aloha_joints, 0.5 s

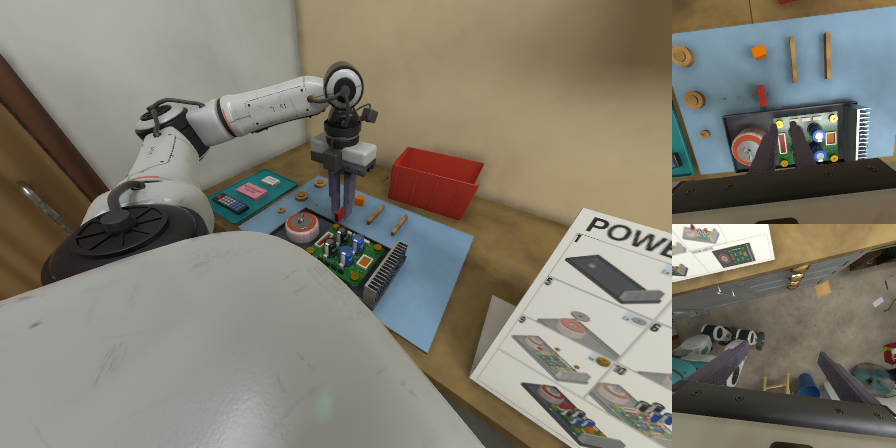R joints 30 116 -6 120 123 -100 24, 275 -416 216, 0 0 -100, 0 -100 0, 128. L joints 86 86 -72 114 -84 103 -128, 357 425 102, 1 0 -100, 39 -92 1, 23. Torso joints 362. Base. Head 58 42. Camera 115 70 438, 40 63 -67, 84 -54 0
[1.505, 1.505, -1.255, 1.998, -1.472, 1.790, -2.235, 0.18, 0.524, 2.026, -0.110, 2.087, 2.145, -1.742, 0.418, 1.00, 0.362, 0.000, 0.000, 0.000, 1.004, 0.733]

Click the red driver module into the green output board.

[1.438, 1.458, -1.317, 1.737, -1.570, 1.692, -2.468, 0.18, 0.530, 2.023, -0.121, 2.093, 2.139, -1.737, 0.420, 1.00, 0.365, 0.000, 0.000, 0.000, 1.002, 0.733]
